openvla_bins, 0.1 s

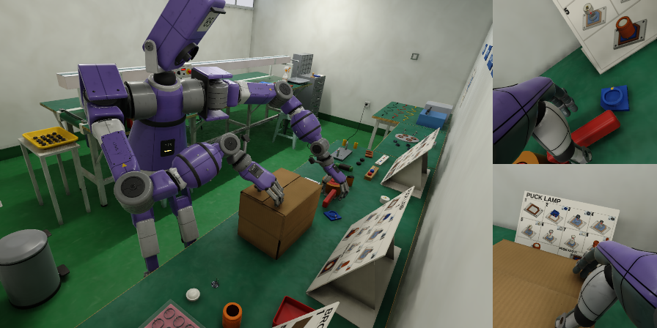R 76 99 928, 24 69 68, 77 29 -57, 73, tips 17 4 124, 21 91 126, 4 92 125, -11 92 121. L 384 135 1249, -8 88 46, -82 -32 47, 62, tips 15 -9 125, 21 -85 126, 4 -85 126, -13 -86 122. Base. Camera 1522, 8 -88 -46

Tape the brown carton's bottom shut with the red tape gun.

128 128 128 128 128 128 196 128 128 128 128 128 128 128 128 128 128 128 128 128 133 131 128 128 128 165 128 128 128 128 128 128 128 128 128 128 128 128 128 128 128
